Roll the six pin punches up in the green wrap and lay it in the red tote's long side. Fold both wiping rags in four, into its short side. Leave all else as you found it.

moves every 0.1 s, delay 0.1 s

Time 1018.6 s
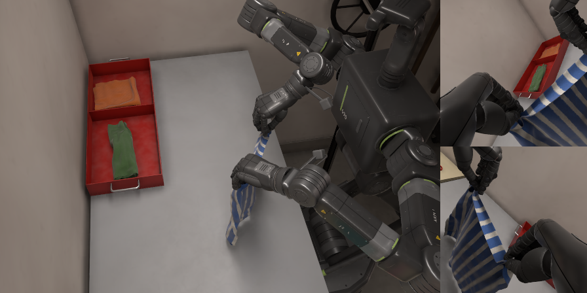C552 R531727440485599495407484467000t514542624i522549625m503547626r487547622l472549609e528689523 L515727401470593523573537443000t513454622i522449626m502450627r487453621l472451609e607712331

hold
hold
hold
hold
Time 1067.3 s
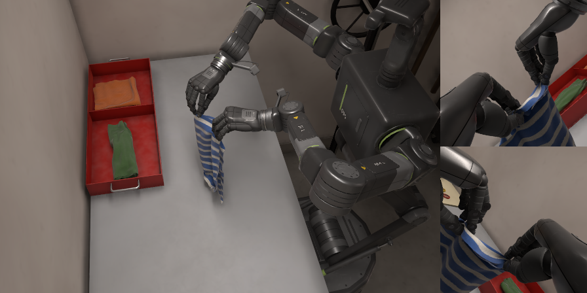C552 R484734469469587461441450437000t515537625i521552626m503551627r487547622l472549609e543711576 L499734451441581508580559490000t516462625i522448626m504446626r487453622l472451609e563689369

R496466498496506504500 L494466495500505503500e515488490
R496468497496505503500 L495468495500505503500
R498479498497503502500 L498479497
L500491498
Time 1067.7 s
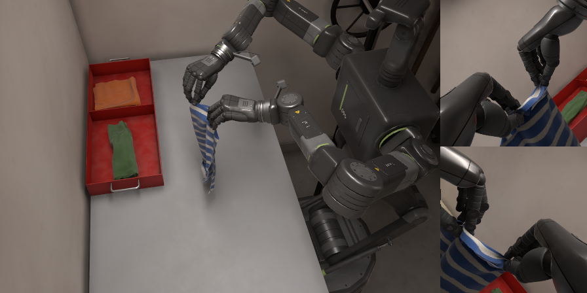C552 R482722468463583458439445444000t515537625i521552626m503551627r487547622l472549609e543708574 L496723450439579511577562485000t516462625i522448626m504446626r487453622l472451609e568685366

hold
hold
hold
hold
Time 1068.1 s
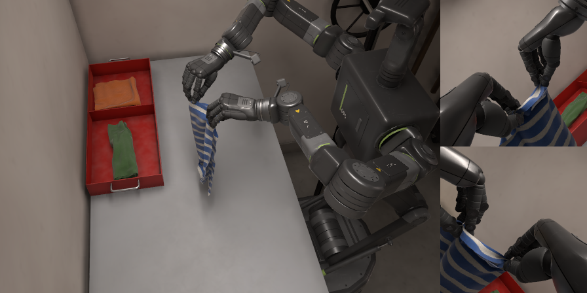C552 R481722469463583458439444444000t515537625i521552626m503551627r487547622l472549609e543709575 L496723450439579511577562485000t516462625i522448626m504446626r487453622l472451609e568685366

hold
R502499498 L503499499
hold
hold
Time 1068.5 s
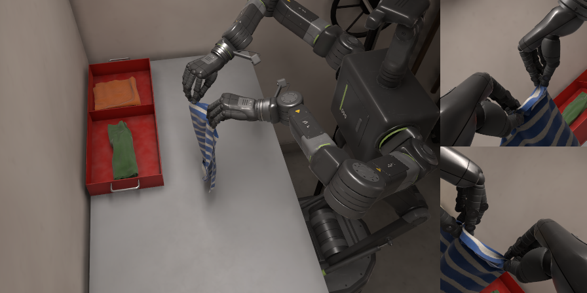C552 R482723468463583458439444444000t515537625i521552626m503551627r487547622l472549609e543709574 L496723450439579511577562485000t516462625i522448626m504446626r487453622l472451609e568685366

hold
hold
hold
hold
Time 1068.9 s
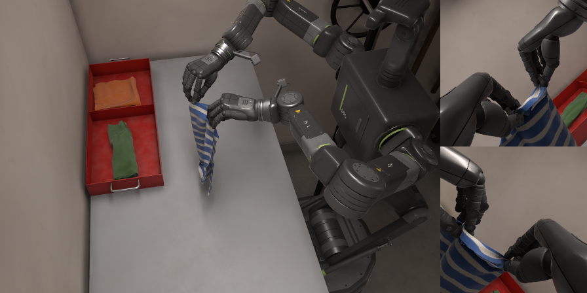C552 R482723468463583458439444444000t515537625i521552626m503551627r487547622l472549609e543709574 L496723450439579511577562485000t516462625i522448626m504446626r487453622l472451609e568685366

hold
hold
hold
hold
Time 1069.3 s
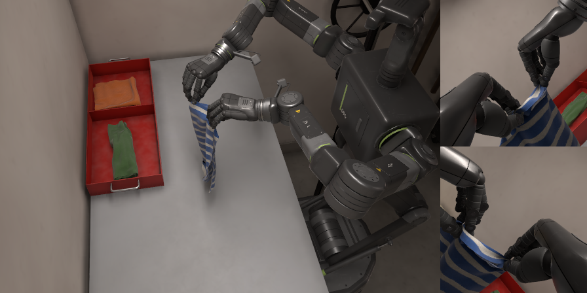C552 R482723468463583458439444444000t515537625i521552626m503551627r487547622l472549609e543709574 L496723450439579511577562485000t516462625i522448626m504446626r487453622l472451609e568685366

hold
hold
hold
hold
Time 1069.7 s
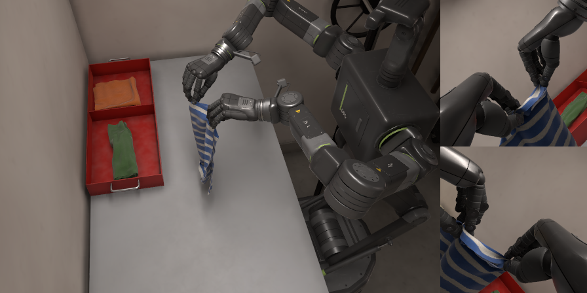C552 R482723468463583458439444444000t515537625i521552626m503551627r487547622l472549609e543709574 L496723450439579511577562485000t516462625i522448626m504446626r487453622l472451609e568685366

hold
hold
hold
hold
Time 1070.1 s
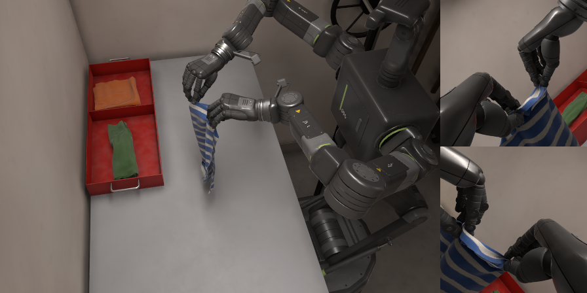C552 R482723468463583458439444444000t515537625i521552626m503551627r487547622l472549609e543709574 L496723450439579511577562485000t516462625i522448626m504446626r487453622l472451609e568685366

hold
hold
hold
hold
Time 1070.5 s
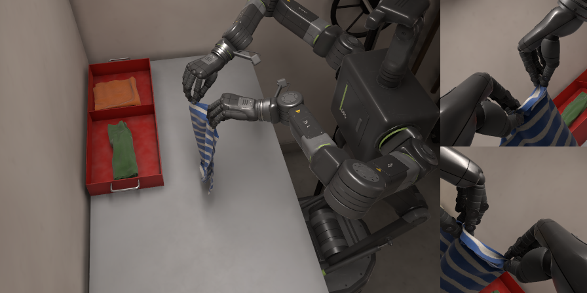C552 R482723468463583458439444444000t515537625i521552626m503551627r487547622l472549609e543709574 L496723450439579511577562485000t516462625i522448626m504446626r487453622l472451609e568685366

hold
R490499490 L491499490
R485499486 L486499485
R509499505 L509500505e499497504
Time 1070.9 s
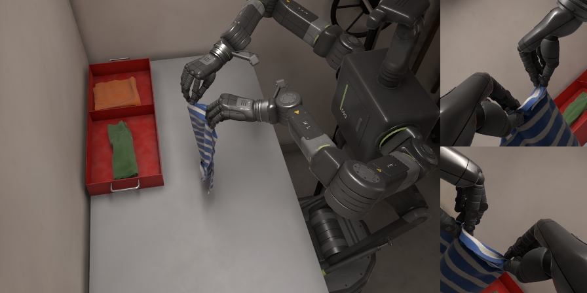C552 R478723466463583458439444444000t515537625i521552626m503551627r487547622l472549609e540708571 L493723447439579511577562485000t516462625i522448626m504446626r487453622l472451609e568687364

R534498527 L534499526e494488518
R511497509 L511497509e499496505
R475497478 L474496478e506509485
R488501487 L487501487e502504494
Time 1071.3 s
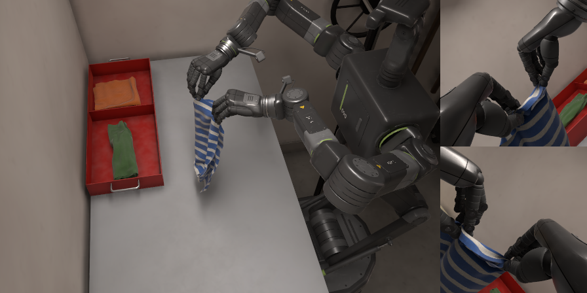C552 R480722468462582458439444444000t515537625i521552626m503551627r487547622l472549609e541709572 L496722450439578511577562485000t516462625i522447626m504446626r487453621l472451609e568686365

R525501517 L524503515e495491514
R512498510 L512499509e497497506
R479497483 L478496482e504510487
R492499491 L490499489e502505493
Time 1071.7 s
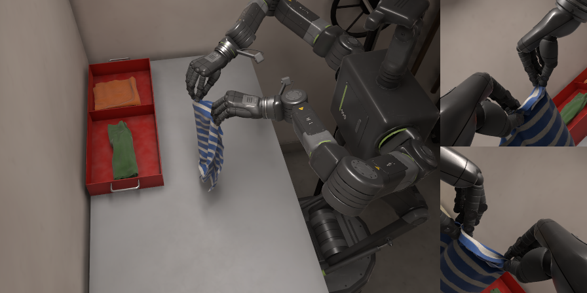C552 R480722467463583458439444444000t515537625i521552626m503551627r487547622l472549609e541708572 L496722450439578511577562485000t516462625i522447626m504446626r487453621l472451609e568686365

R527501520 L526502517e495491515
R523498519 L522500517e496493511
R493498495 L492497493e502505494
L480499481e504508487
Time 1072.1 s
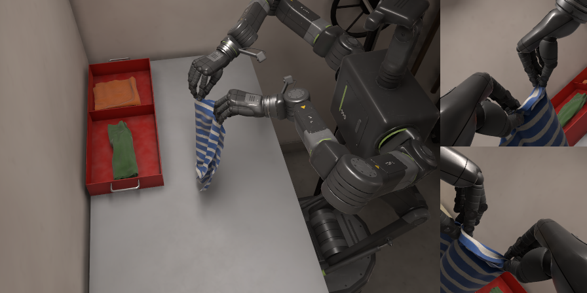C552 R484722470462582458439444444000t515537625i521552626m503551627r487547622l472549609e544709575 L499722452439578511577562485000t516462625i522447626m504446626r487453621l472451609e568685366

R492501490 L491501488e502502496
R503499500 L501500498e500499501
hold
hold
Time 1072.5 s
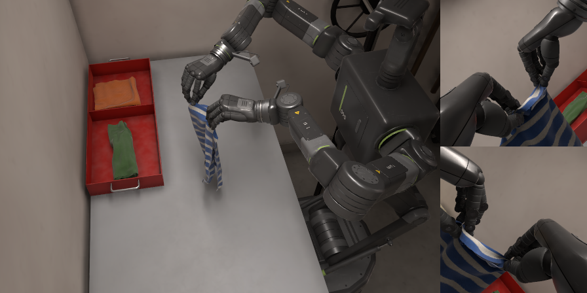C552 R481723468463583458439444444000t515537625i521552626m503551627r487547622l472549609e543709574 L496723449439579511577562485000t516462625i522447626m504446626r487453621l472451609e568685366

hold
hold
hold
hold
